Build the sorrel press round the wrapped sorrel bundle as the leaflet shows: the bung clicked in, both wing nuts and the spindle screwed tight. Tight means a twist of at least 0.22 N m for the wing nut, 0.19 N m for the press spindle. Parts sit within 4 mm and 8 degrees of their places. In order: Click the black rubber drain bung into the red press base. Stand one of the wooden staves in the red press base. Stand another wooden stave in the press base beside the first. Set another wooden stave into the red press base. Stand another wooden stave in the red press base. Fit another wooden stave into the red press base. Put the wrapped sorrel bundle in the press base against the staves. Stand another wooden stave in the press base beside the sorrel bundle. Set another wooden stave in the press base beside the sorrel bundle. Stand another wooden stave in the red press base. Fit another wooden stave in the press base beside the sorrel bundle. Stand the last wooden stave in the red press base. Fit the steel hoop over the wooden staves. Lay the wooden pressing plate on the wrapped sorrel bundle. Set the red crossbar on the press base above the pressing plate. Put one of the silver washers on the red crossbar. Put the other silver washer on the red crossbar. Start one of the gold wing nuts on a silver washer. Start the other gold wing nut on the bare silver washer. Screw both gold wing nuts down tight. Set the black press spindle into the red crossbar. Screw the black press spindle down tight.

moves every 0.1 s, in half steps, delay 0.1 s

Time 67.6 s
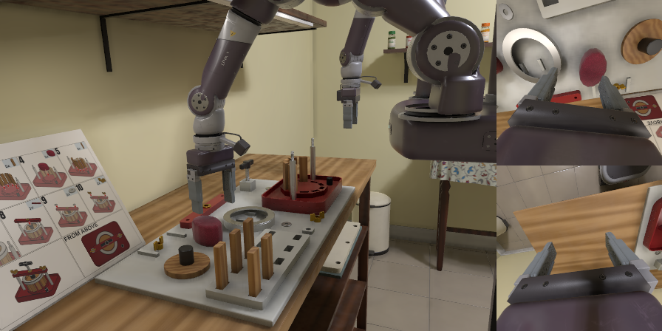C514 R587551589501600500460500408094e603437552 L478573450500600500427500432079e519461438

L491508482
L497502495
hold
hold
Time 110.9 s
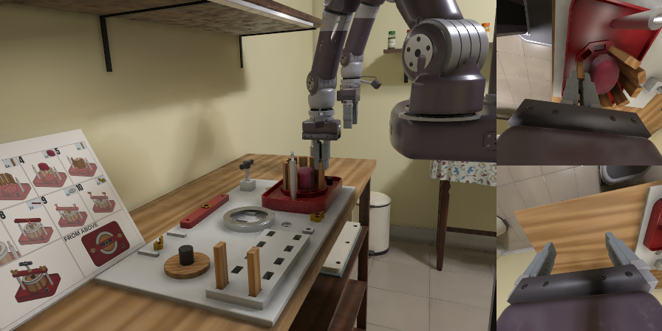C514 R587551589501600500460500408094e602437552 L548568508500600500409500541011e562451474

L499514496
L501498498
hold
hold
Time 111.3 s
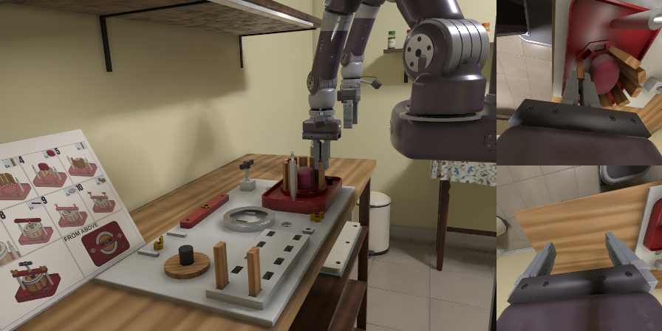C514 R587551589501600499460500408094e602437552 L548568508500600500409500541011e562451474

hold
hold
hold
L499500496500500500511
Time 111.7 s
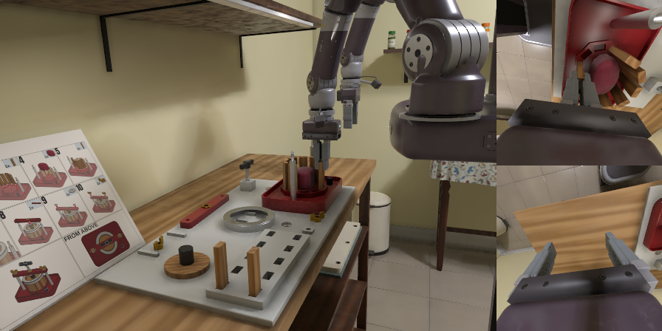C514 R587551589501600500460500408094e602437552 L548568508500600499409500541011e562451474

hold
L501498496
hold
L501492498
L501474498
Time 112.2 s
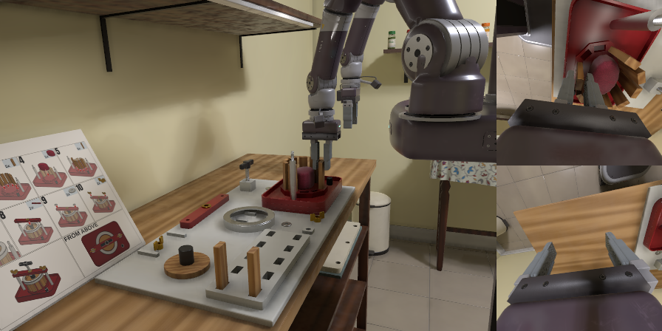C514 R587551589501600499460500408094e602437552 L548568507500600499409500541022e562450474

L499454496
L492450485
L482450473
L466446457
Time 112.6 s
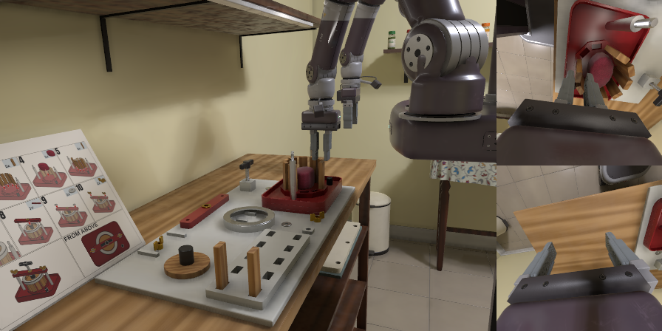C514 R587551589501600499460500408094e602437552 L547560506500600500409500541022e563445470

L452446440
L442456426
L439470417498500499503
L439486410
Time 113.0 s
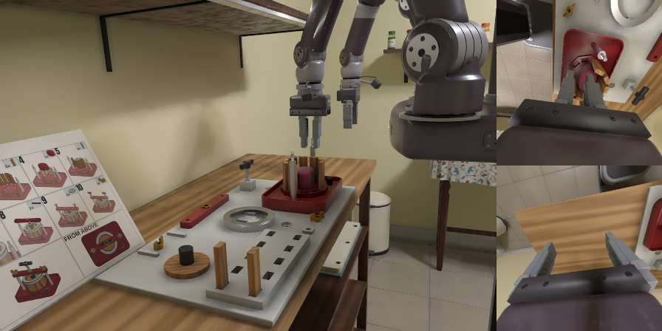C514 R587551589501600499460500408094e602437552 L536548493500600500409500541024e558435456

L442498407
L445508406
L448514403499500504503
L451516400
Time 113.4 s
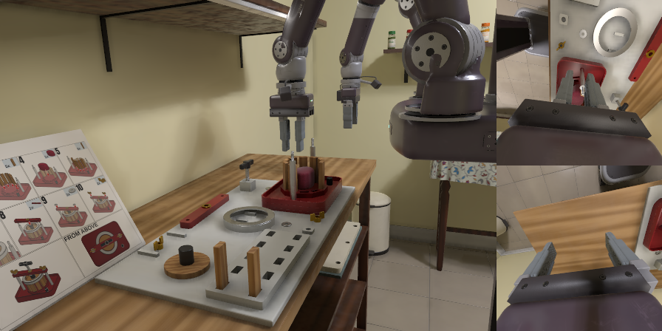C514 R587551589501600499460500408094e602437552 L524548476501600500409501541025e553434448

L453516398
L458516398
L460518398497500501504
L465518396
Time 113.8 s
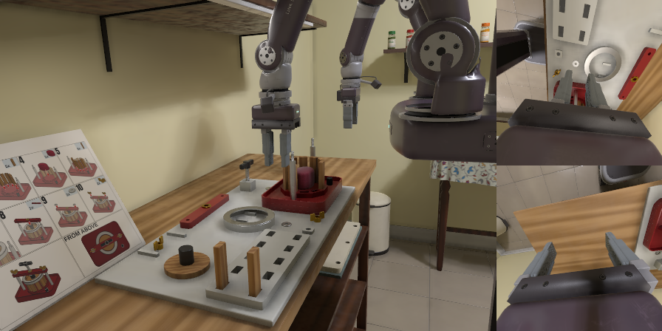C514 R587551589501600499460500408094e602437552 L513552452500600501409500541032e545436436

L467518395
L472518392
L477518391
L479516392
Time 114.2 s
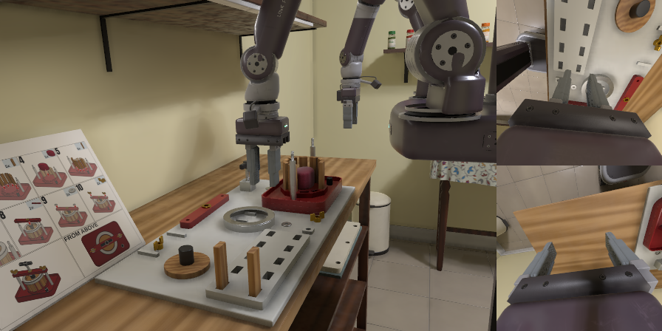C514 R587551589501600499460500408094e602437552 L506556430501600501409500541032e539438424

L483518391
L487518391
L489518391
L494516397496500501500
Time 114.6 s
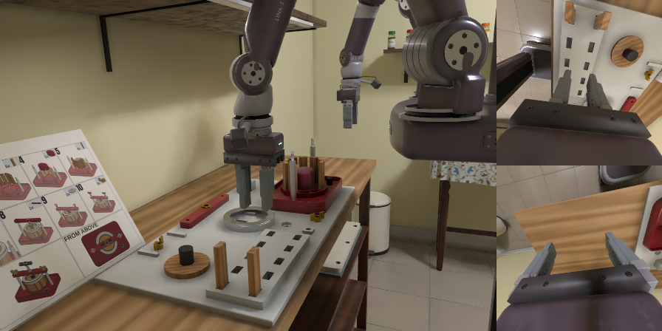C514 R587551589501600499460500408094e602437552 L502560408500600501409500541032e535442410

L496514408
L498512430
L501510452
L502508475
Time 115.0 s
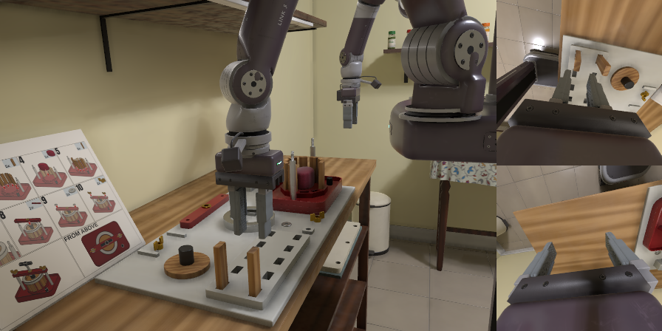C514 R587551588501600500460500408094e602437552 L501563392500600501409500541032e534445402

hold
hold
L502500501
hold
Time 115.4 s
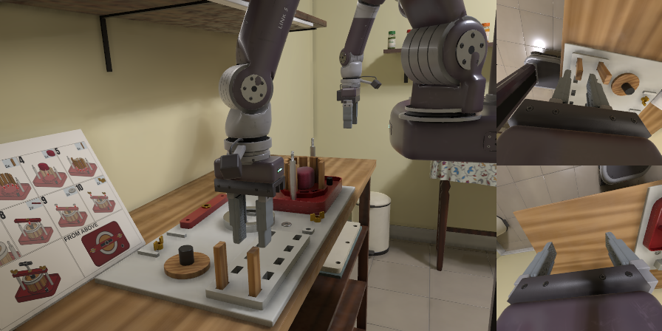C514 R587551588501600500460500408094e602437552 L501564389500600500409500541032e533446401

hold
hold
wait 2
L504498501
hold
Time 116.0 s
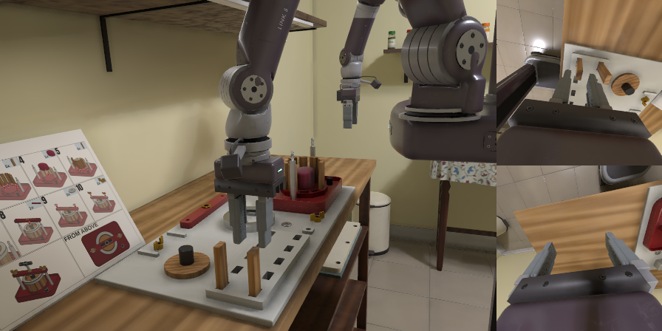C514 R587551588501600500460500408094e602437552 L501564389500600500409500541032e533446401

hold
L503502499
L503516499500498500500
L503528499500496500500
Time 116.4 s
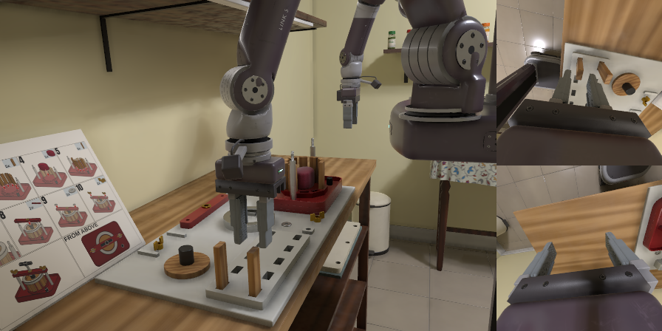C514 R587551588501600500460500408094e602437552 L501565389500600499409500541032e533447401

L503532499
L503528499
L504518501
L502508501
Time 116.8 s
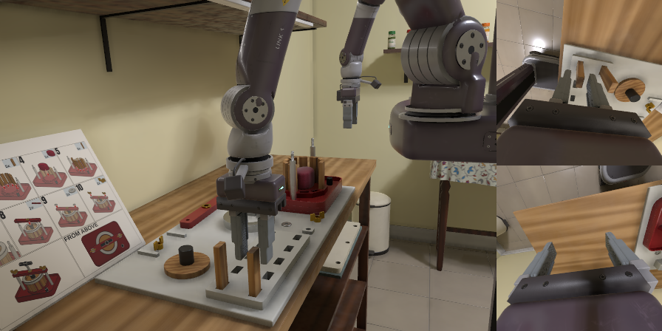C514 R587551588501600500460500408094e602437552 L502572389501600500408501539032e530451400

hold
hold
L503498499499500502468
hold
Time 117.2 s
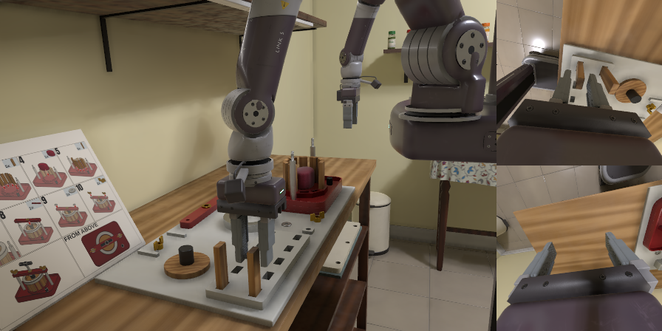C514 R587551588501600500460500408094e602437552 L502573389500600499408500539014e530452399

hold
hold
L503496499
L503478499
L501460503
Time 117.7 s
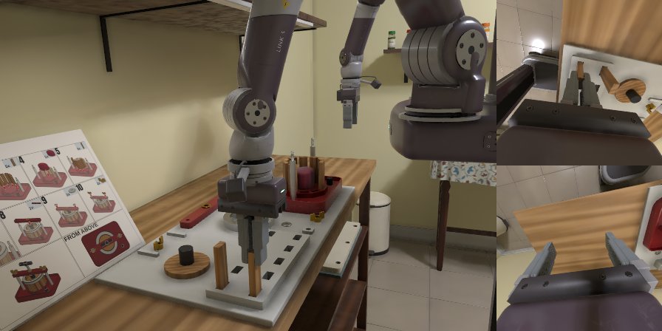C514 R587551588501600500460500408094e602437552 L502572389500600499408500539011e530452399

L501460517500502500500
L501470534501504498500
L503476560501510498500
L505476582502514501500
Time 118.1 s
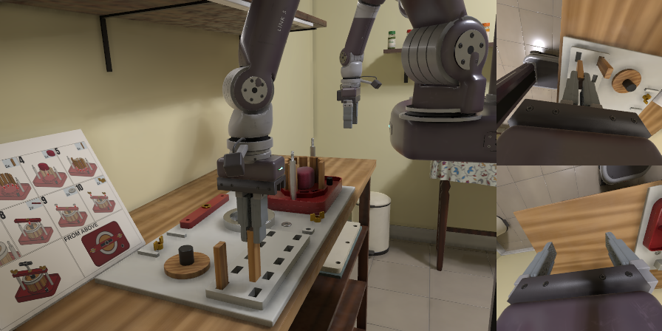C514 R587551588501600500460500408094e602437552 L502564394500600499409500542011e533446403

L512478597502514501500
L519482601503514499500
L525482603503516499500
L530482602503516499500
